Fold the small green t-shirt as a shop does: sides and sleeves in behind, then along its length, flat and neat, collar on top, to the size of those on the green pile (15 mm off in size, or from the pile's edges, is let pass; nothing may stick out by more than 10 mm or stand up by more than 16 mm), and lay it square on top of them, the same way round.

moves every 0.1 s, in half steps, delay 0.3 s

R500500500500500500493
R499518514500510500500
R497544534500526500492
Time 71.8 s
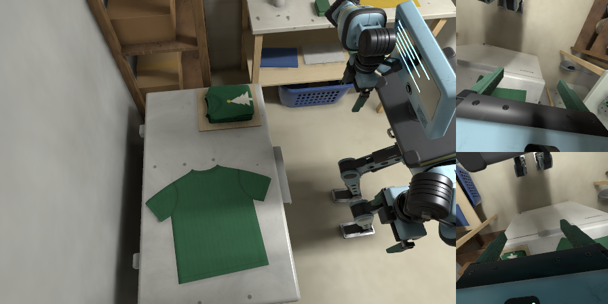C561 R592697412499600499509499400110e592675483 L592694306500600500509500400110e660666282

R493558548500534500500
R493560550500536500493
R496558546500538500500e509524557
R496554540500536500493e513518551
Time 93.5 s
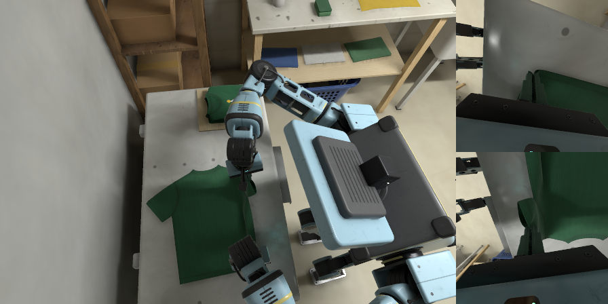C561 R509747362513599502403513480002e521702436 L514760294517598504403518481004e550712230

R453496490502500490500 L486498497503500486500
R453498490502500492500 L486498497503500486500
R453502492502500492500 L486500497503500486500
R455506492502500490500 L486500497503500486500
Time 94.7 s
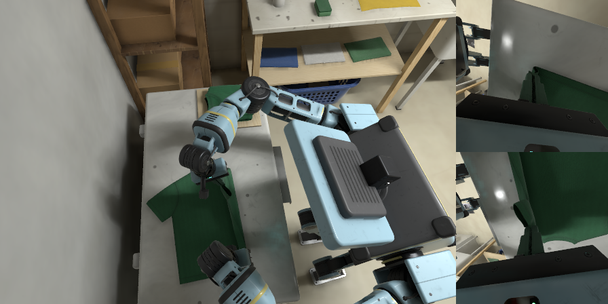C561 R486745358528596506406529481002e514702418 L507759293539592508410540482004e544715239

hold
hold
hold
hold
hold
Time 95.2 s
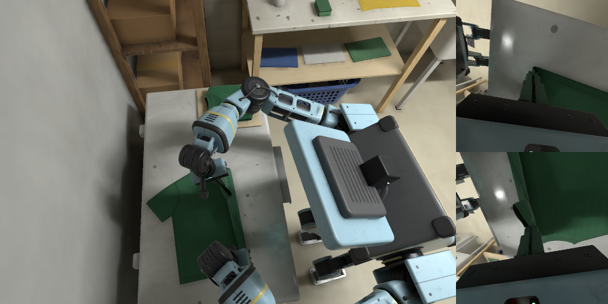C561 R486745358528596506406529481002e514702418 L507759293539592508410540482004e544715239

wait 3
R482506496501500496500 L494502499502500492500e496494511
R465514492502500490500e492500461 L488504497503500486500e490496518
R459522491503500488500e492498453 L486506497501500486500e487500522
R461522492502500492500e491506455 L488506497501500486500e489500524
R466524495502500492500 L490506498503500486500e488504526
R470526496502500492500 L492508498503500486500e488504526
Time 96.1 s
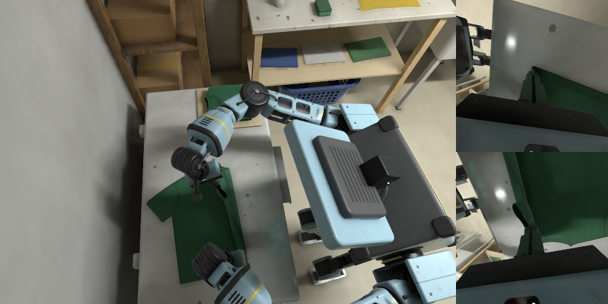C561 R481747357533594507408533481002e513702414 L505759292545589509413546482004e543715241

R473530494502500490500 L492510498503500486500e488504528
R477534495502500490500 L492510498503500486500e487506530
R480534496502500492500 L494510499501500486500e489508530
R486534497502500492500 L498510500501500486500e492508527
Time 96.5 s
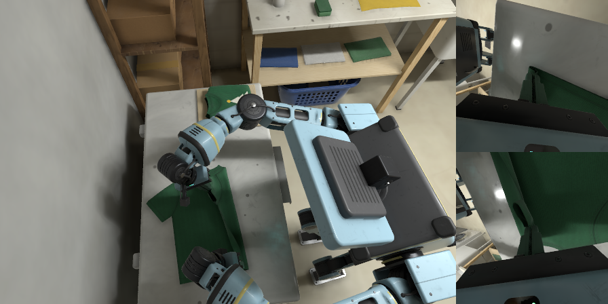C561 R474753355539592508410540482002e511705404 L503761292554583511418555483004e541715247

R490536498501500494500 L498510500502500492500e494504517
R494534499 L498510500501500496500
R498520500 L500506500500500498500
R500506500
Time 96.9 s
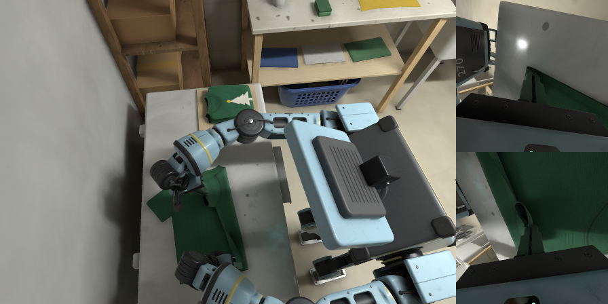C561 R470760354545589509413546482002e509712394 L502763292562577513424563484004e538717253

hold
R500500500500500498500
hold
hold
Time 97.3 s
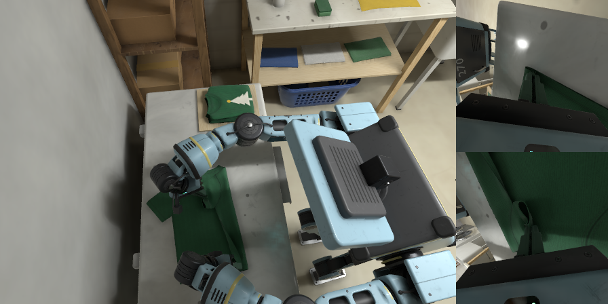C561 R470764354545589509413546482002e509715392 L502764291563577513425564485004e538717254

hold
R506482501500500502500 L502496500
R512464503499500504500 L506490501500500502500
R520458504499500504500 L510488502499500506500
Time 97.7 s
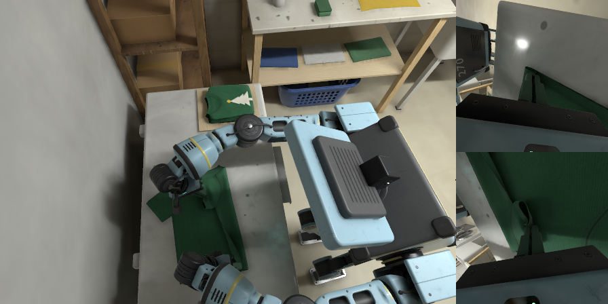C561 R470764354546588509414547483002e509715391 L502764291563577513425564485004e538717254

R522466505499500504500e509458535 L512492501
R516484503 L510496502
R510502502 L506500501
R500520500501500496500 L502506500
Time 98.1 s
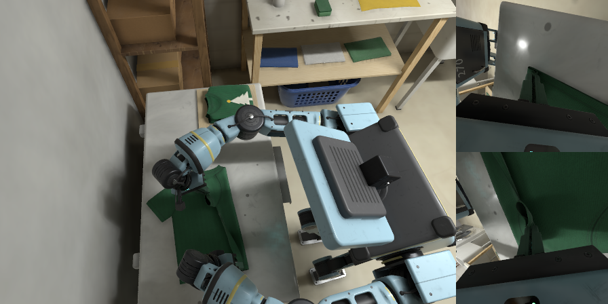C561 R473756355543590509412544482002e510708399 L504762292561579512423562484004e539715251

R496530499501500496500 L500510500501500496500
R494536499501500496500 L498510500501500494500
R494532499501500496500 L498510500
R498520500 L500506500500500498500
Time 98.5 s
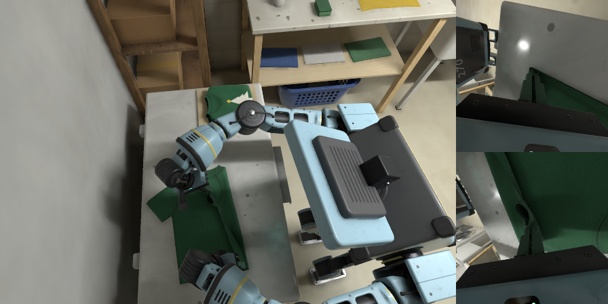C561 R474759355544589509413545482002e510708400 L504763292561578512423562484004e539715250

hold
hold
hold
hold
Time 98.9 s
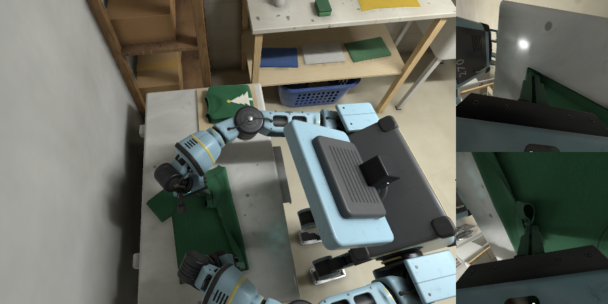C561 R473764355546588509413547482002e509712397 L504764292563577513425564485004e539717251

hold
R504478501500500502500 L500498500
R510456502499500504500
R522444505498500508500 L500496500
R533444507498500510500 L500496500
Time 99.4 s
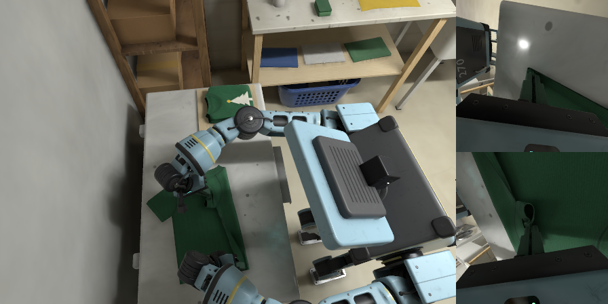C561 R474763355545589509413546482002e509711398 L504764292563577513425564485004e539717251

R543448509497500512500
R549458511497500512500 L500498500
R547470510497500512500 L500498500
R543480507497500512500e520472547 L500496500
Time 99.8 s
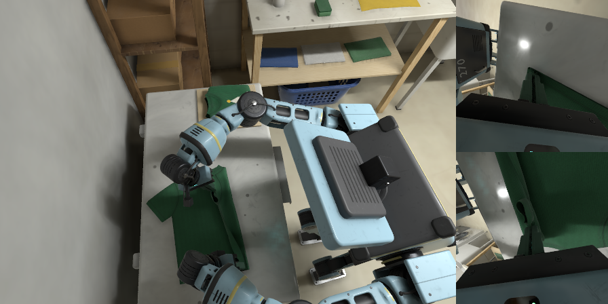C561 R479752356539592508410540482002e511704405 L504764292563577513425564485004e539717252

R530488504498500508500
R514494503499500504500
R494504499
R478510495500500498500 L500500500
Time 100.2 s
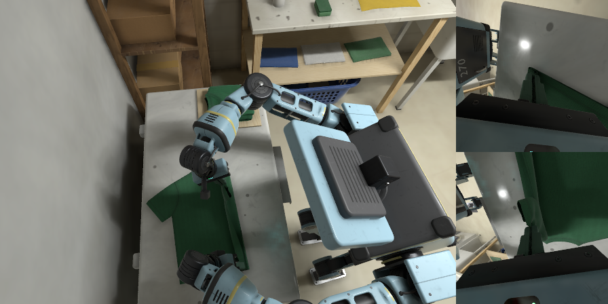C561 R489746358530595507407531481002e516697418 L504763292563577513425564485004e539717252

R469516493501500494500
R465520492502500492500
R467524493502500490500
R470526496503500488500 L498502500
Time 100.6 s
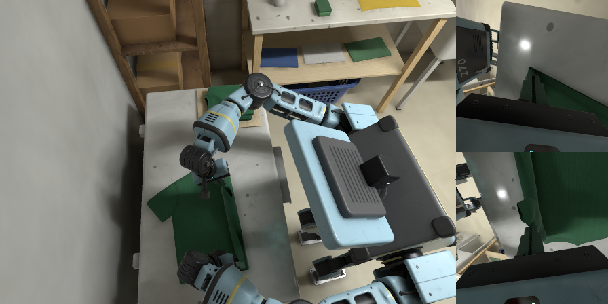C561 R487747358531595507407531481002e516697418 L504763292563577513425564485004e539717252

R473530494503500488500
R475534495502500490500 L500502500
R480536496502500492500 L500502500
R484534497502500492500 L498504500
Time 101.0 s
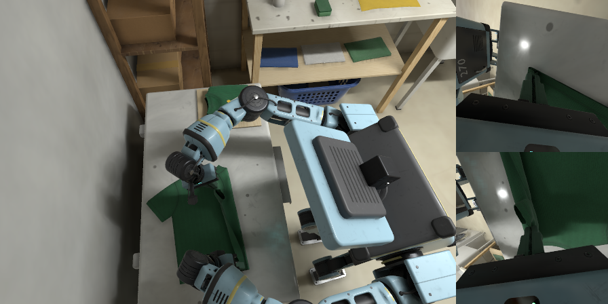C561 R480752356539592508410540482002e512702409 L504763292563577513425564485004e539717252

R488530497501500494500
R492528498501500496500 L498504500
R492522498
R490516498 L500502500
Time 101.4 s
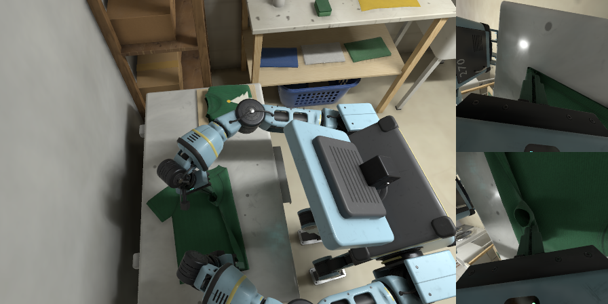C561 R476760355545589509413546482002e510709402 L504764292563577513425564485004e539717252

R494508499 L500502500
R498504500
hold
hold
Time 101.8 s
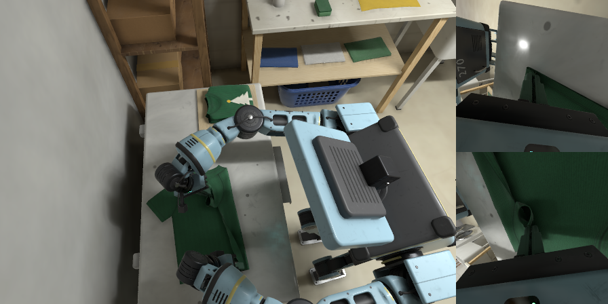C561 R474764355546588509413547482002e509712398 L503764292563577513425564485004e538718252

hold
R500500500500500498510 L500500500500500500510
R500500500500500498508 L500498500500500500506
hold
R502500500500500500497
R502500500500500500495
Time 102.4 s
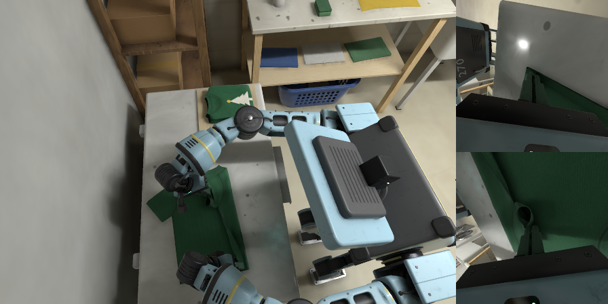C561 R474764355546588509413547483008e509713398 L503764292563577513425564485008e538718252

R500500500500500502504
hold
R500498500500500500500
R500498500500500500508 L500500500500500500509
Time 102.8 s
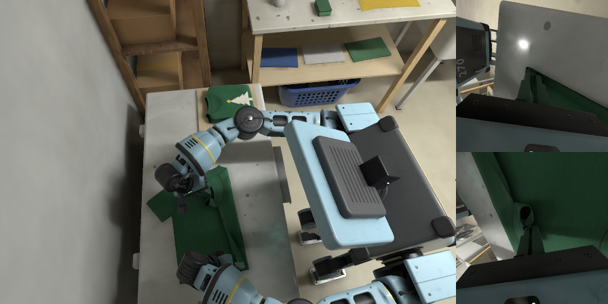C561 R474764355546588510414547483003e509713398 L503764292563577513425564485009e538718252

R498500500499500504500 L498498500499500504500
R494498499498500508504 L496496499498500508509
R490498498498500510500 L492496498497500512500
R486498497497500512503 L486498497497500516503e506480491
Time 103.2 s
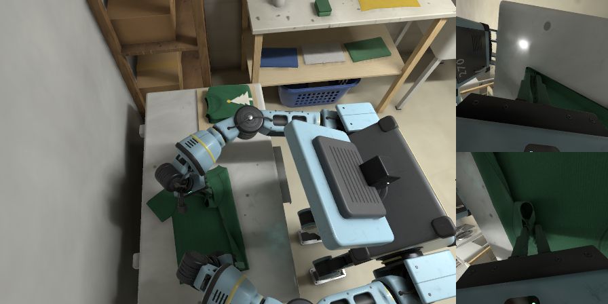C561 R474764355545589509413546482018e509712399 L503764292563577513425564485018e539717252

R480498498497500516500 L482498496496500518500e506476493
R476496497496500518503 L480496496496500518503
R475496495496500518500 L477498495496500518500
R473496494496500518500 L473496494498500520500
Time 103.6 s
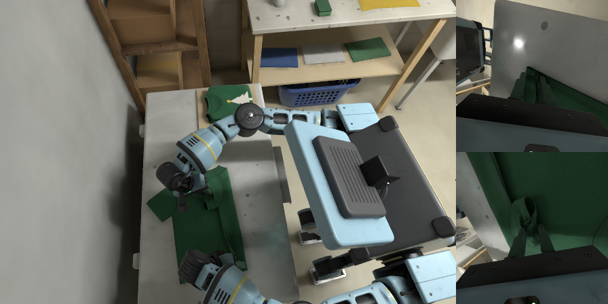C561 R472764355539592508410540482025e509711400 L501763291556582511420557483025e539715251

R471494494496500518500 L473492494498500520500
R471488494496500518500 L473486494496500518500
R471480494496500518500e506476499 L470482496496500518500
R473478494496500518500e506476501 L472480496497500516500
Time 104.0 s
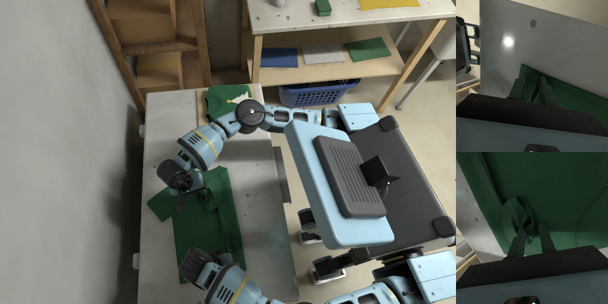C561 R466763354527596506406527481028e510709401 L496763290544589509412545482028e540711249

R482484496 L484486497498500510500
hold
hold
hold
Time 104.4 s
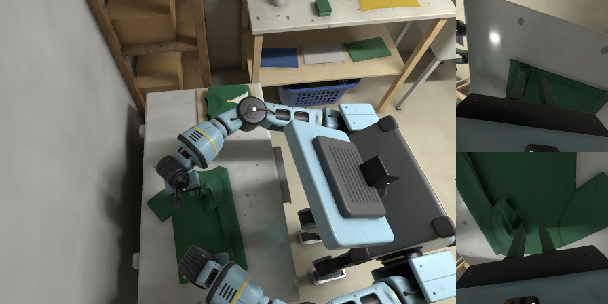C561 R460759352513599503403514480028e511705401 L490759289532595507407533481028e541708250

hold
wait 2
R502500502
hold
R500500500
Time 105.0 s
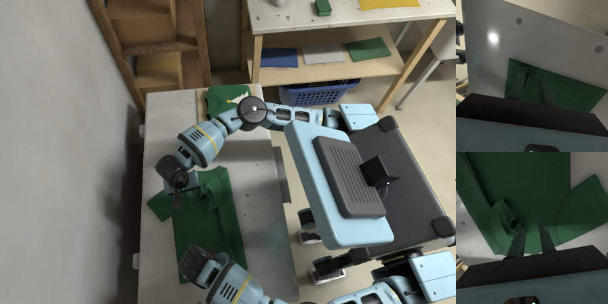C561 R459758352512599503403513480028e511704401 L490758289530595506407531481028e541707250

hold
hold
R527492506500500502490 L516492503498500508490
R554484514499500506481 L534488505497500516481
R568486517498500508500 L547490508496500520500e535466444
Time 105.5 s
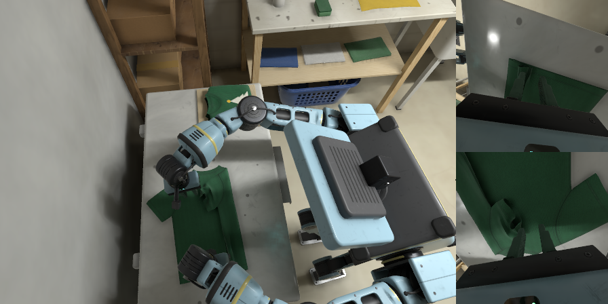C561 R459758352512599503403513480028e511704401 L490758289531595506407531481028e541707250

R568500515498500508492 L549500509495500522487
R559516513498500508500 L541514507497500522500
R547526510498500508500 L531526507497500522500
R529530506498500508500 L520528504498500520500
